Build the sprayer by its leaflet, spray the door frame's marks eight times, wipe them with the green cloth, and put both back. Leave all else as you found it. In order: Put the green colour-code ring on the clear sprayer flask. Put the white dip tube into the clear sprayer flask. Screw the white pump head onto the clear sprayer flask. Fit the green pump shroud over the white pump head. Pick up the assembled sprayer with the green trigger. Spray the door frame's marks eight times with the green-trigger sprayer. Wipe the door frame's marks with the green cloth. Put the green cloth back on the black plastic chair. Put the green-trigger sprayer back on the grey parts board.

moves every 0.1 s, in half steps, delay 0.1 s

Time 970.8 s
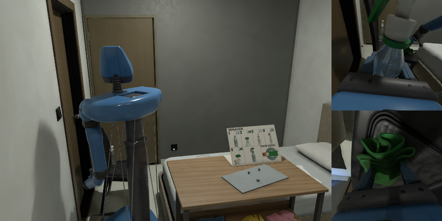C516 R414822825480594529420501441070e430716747 L346779726511518598599501489057e382717624

R502468499 L487444530500498500500
R500452497 L480416544500496500500
R499440498 L478400551500494500500
R486430495 L475392553
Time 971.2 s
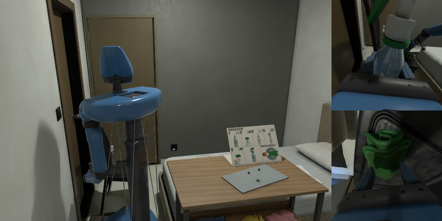C516 R414814825480594529420501441070e430717741 L343765734509518598600500491057e382717622

R471422491 L475392553502496499500
R453414487501498502500 L476392555502494499500
R441404484502496503500 L474392556502494499500
R434402482502496503500 L475392553500494500500
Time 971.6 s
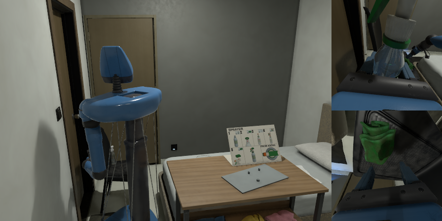C516 R406796823479593529420501440070e431718731 L338741746506518598600500494057e380717622

R434402482502496503500 L476392555500494500500
R434402482504494505500 L476394555
R434400482 L476394555502496499500
R433402480502496503500 L475398553502494499500
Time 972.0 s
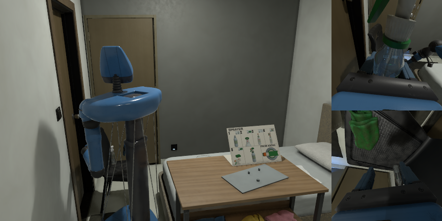C516 R392774819476592531422501438070e432718725 L333718758502518598600500498057e374718631

R431402481502496503500 L477404549500494500500
R431400481502496503500 L483424537
R433400483501494504500 L491448524500498500500
R433400483501494504500 L494474512
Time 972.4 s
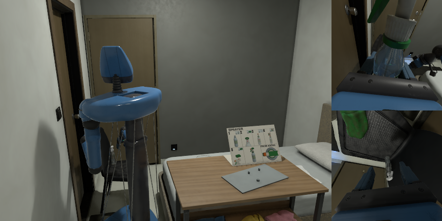C516 R378752815474591532423501436070e431718727 L328700768499518598600500501057e366718644

R433400480502496503500 L498490504
R433400480502496503500 L500496500
R433400480504496505500
R434404482502496503500
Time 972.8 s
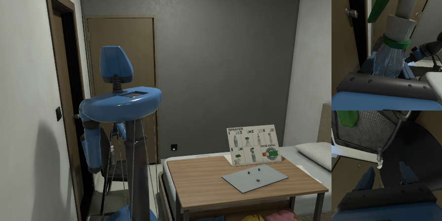C516 R365733811471590533425500434070e424718735 L328697769498517598600500502057e365718646

R438410484502496503500
R453428487
R470452490501498502500
R485476496
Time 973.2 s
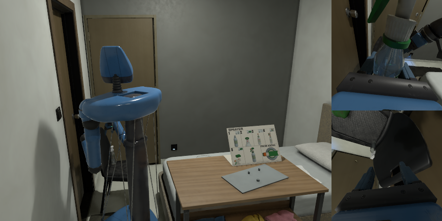C516 R352713807468588534427500432070e413715744 L328697769498517598600500502057e365718646

R494492499
R500498500
hold
hold
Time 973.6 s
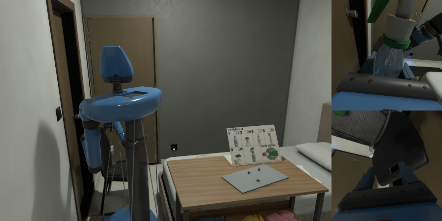C516 R351711807468588535427500432070e411714745 L328697769498517598600500502057e365718646

hold
B498502499
B492506496
B485510493
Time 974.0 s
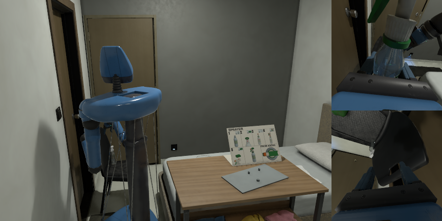C516 R351711807468588534427500432070e411714745 L328698768499518598600500501057e365718646

B479515490
B473520487
B467524485
B463527483
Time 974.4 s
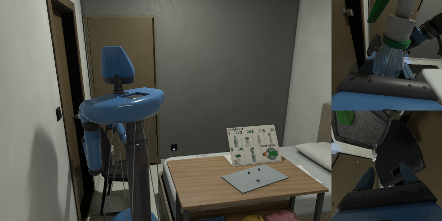C516 R360711797469588535425500434070e417714735 L336698760502517598600500498057e368718637

B460530480
B456533478
B453535477
B451536477
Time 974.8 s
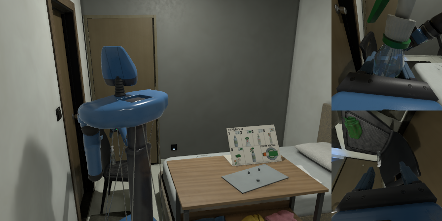C516 R375711778471588537421500439070e428714714 L349698743508517598600500492057e373718619

L500498497 B451536476
B451537476
B452536477
B453535477
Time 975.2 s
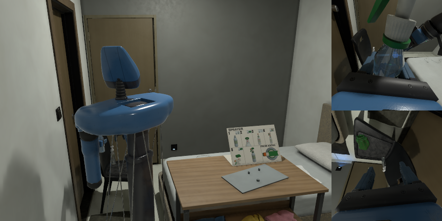C516 R392711755474588540416500445070e439714688 L363697721515517597599500485057e378718597

B456533478
B459530480
B463527483
B468523485
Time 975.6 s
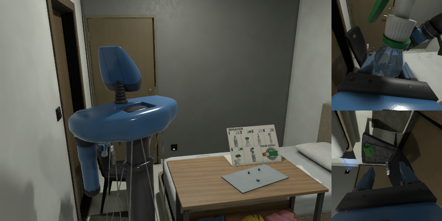C516 R405711734477588541413500451070e448714663 L374697702521517596598500478057e380718577

B474519487
B480515490
B485511493
B492506496
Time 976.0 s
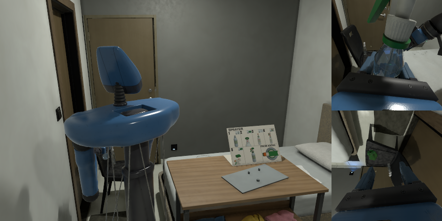C516 R411711723478588542411500454070e452714647 L379697692525517595597500475057e382718564

B496502498
B493503497
B484506493
B474510489
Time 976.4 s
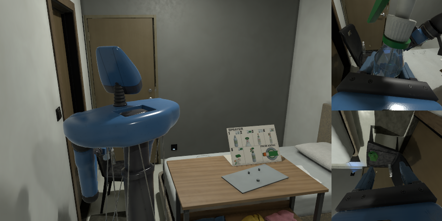C516 R413712719479588542411500455070e454714644 L381698689526518595596500474057e382718561

B465514486
B458517483
B452520480
B447522478
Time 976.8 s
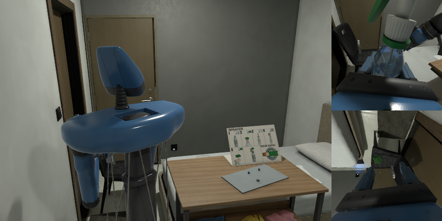C516 R426711703481588543409500459070e462714628 L392697674530517594595500469057e386718549

B443524476
B440526475
B438527474
B438526474
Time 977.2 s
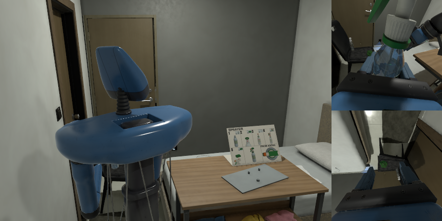C516 R443711677484588544406500466070e473714600 L407698651537517591593500462057e392718527

B440525474
B442525475
B445523477
B451520479
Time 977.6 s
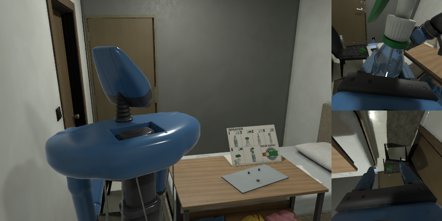C516 R460711649487588546404500473070e483714570 L422697625544517588589500455057e397718502

B457518482
B464515485
B472511488
B481508492
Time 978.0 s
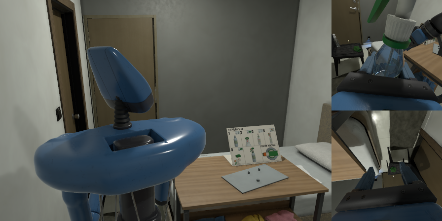C516 R469710628490588546402500478070e489714547 L430697607549517586587500450057e399718485

B490504496
B496499496
B496491489
B493481478
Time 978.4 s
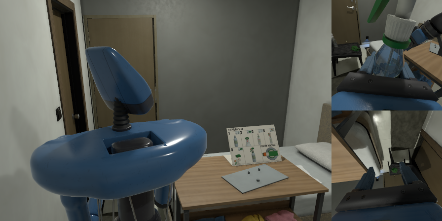C516 R472711624491588547402500480070e491714540 L432697603550517585586500449057e400718480

B489472468
B485465460
B482460454
B481458451
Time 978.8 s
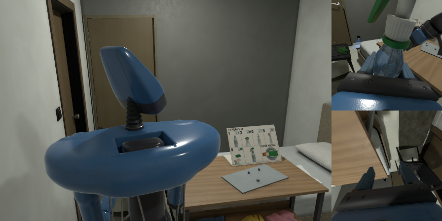C516 R503711622496588547400500491070e509714537 L461698606559517579580500440057e413718485

B482459452
B483462454
B486467460
B489474468
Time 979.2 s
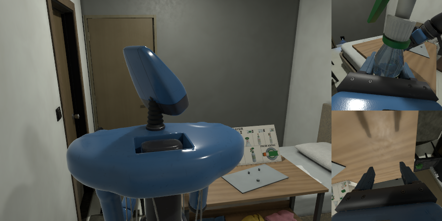C516 R544711613502588547400500505070e538714528 L500698603570517570571500429057e435718491

B493482479
B496491490
B499494492
B499487484
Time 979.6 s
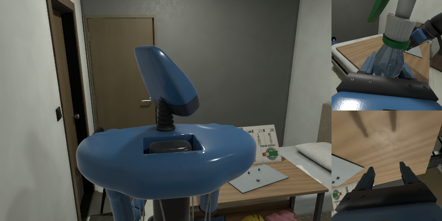C516 R559711608505588547401500510070e551714523 L515697601573518566567500425057e446718493

B498474472
B497463461
B496456452
B495452448
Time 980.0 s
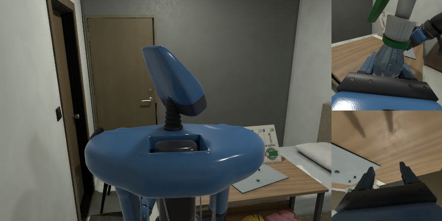C516 R584711602510588546402500520070e565714518 L539697599580517558559500419057e458718497

B495452447
B495455450
B496461455
B497469465
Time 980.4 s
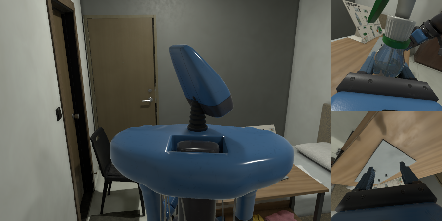C516 R625711586517588544406500535070e593714507 L580698590588517545546500411057e484718502

B498479476
B499490489
hold
hold
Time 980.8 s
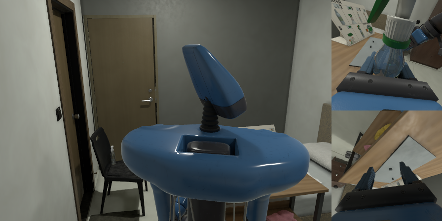C516 R640711578519588543409499541070e606714499 L596698584590518540540500409057e496718503

hold
hold
hold
L521504519
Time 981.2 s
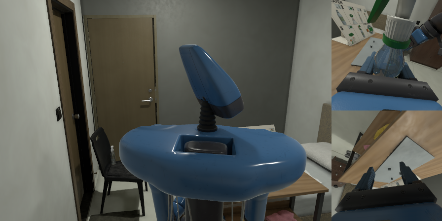C516 R638711579519588543409500541070e605714499 L594697585590517540540500409057e496718503

L540508540
L555512554
L564516560500498500500
L566516563
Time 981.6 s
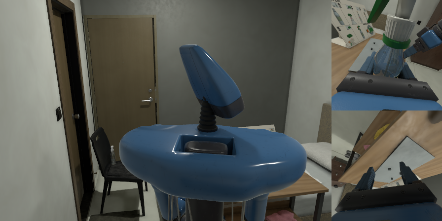C516 R639711579519588543409500541070e606714499 L604700594590517540540500408057e502716510

L566516563
L566514563
L565514561498498501500
L562516561
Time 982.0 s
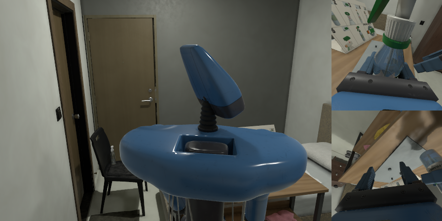C516 R639711579519588543409500541070e605714499 L619704608590517540541500409057e514710523

L556518556501498502500
L535520534
L512524513
L501526502
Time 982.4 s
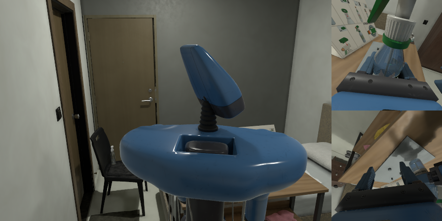C516 R639711579519588543409500541070e605714499 L630708617589518541542501409057e524702533

L497522500
L499516498
L500510500
L500504500
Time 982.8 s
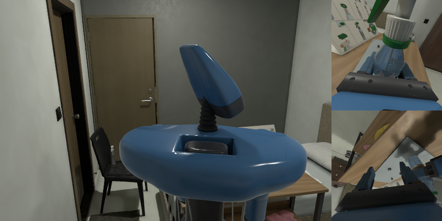C516 R639711579519588543409500541070e605714499 L629712617589518541542500409057e524702533

hold
hold
L500500500
hold
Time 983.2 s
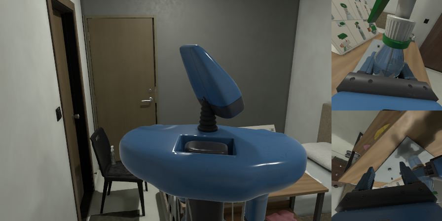C516 R639711579519588543409500541070e605714499 L629712617589518541542500409057e524702533

hold
hold
L500498500500500500500
hold
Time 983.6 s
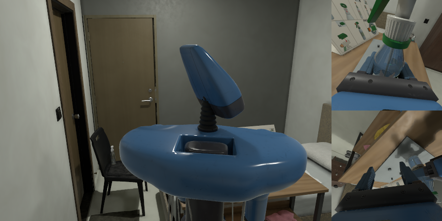C516 R639711579519588543409500541070e605714499 L629712617589518541542500409057e524702533

hold
hold
L499498498500500500532
hold
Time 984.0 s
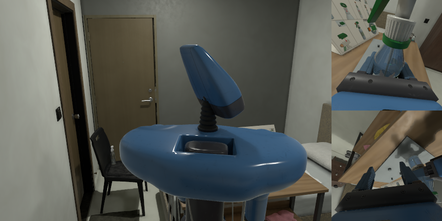C516 R639711579519588543409500541070e605714499 L629713617589518541542500409057e524702533

hold
hold
L500500500
hold
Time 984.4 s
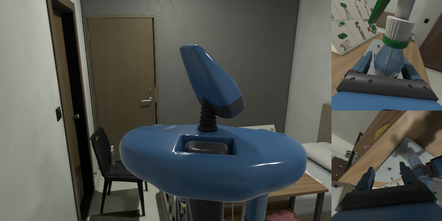C516 R639711579519588543409500541070e605714499 L629712617589518541542500409086e524702533

hold
L489498496
L473498487
L457496479
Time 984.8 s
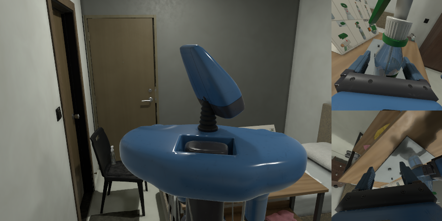C516 R639711579519588543409500541070e605714499 L628712617589518541542500409089e523702533

L449490475
L445486473502500499500
L445482473
L441472471
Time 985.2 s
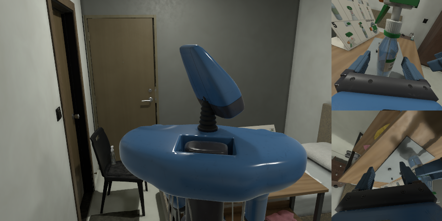C516 R639711579519588543409500541070e605714499 L616710611589518542542501409089e515708526

L436462470
L435454469
L436450470
L449460475
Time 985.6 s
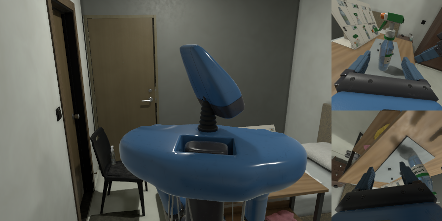C516 R639711579519588543409500541070e605714499 L602702605589518542542501409089e507713518

L468474484
L484486492
L493494498
hold
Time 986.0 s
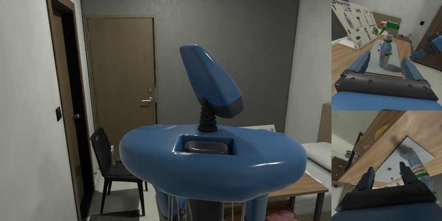C516 R639711579519588543409500541070e605714499 L596697602589518542542501409089e503715515

hold
hold
hold
hold
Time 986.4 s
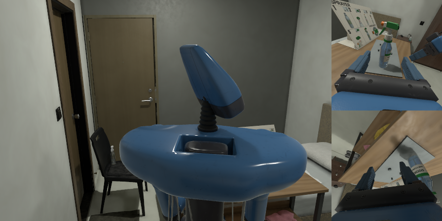C516 R639711579519588543409500541070e605714499 L596697602589518542542501409089e502715515

hold
hold
hold
hold
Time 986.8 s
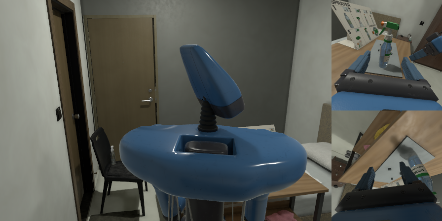C516 R639711579519588543409500541070e605714499 L596697602589518541542501409089e502715515

done
